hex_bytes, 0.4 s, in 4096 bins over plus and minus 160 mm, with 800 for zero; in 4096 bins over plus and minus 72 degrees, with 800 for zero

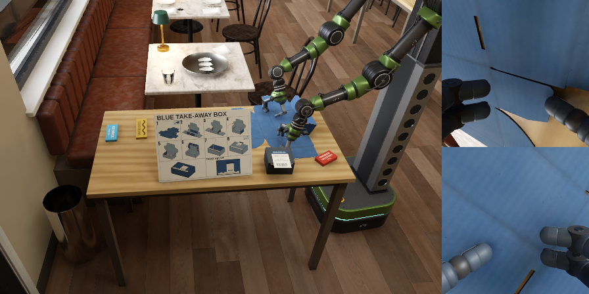R 313 1164 1660, -28 95 -13, -77 -14 62, 43, tips 0 -30 129, 12 30 130, -12 30 131. L 333 1153 1421, -35 84 42, 1 45 -89, 48, tips 0 35 130, 12 -30 130, -12 -30 130. Base. Camera 1173, 2 65 76, 100 -3 0

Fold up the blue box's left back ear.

8047FD80180080080086B8008008008008008008008008007886FC70D7887FA803BA38007E7804800800800800800800800800800
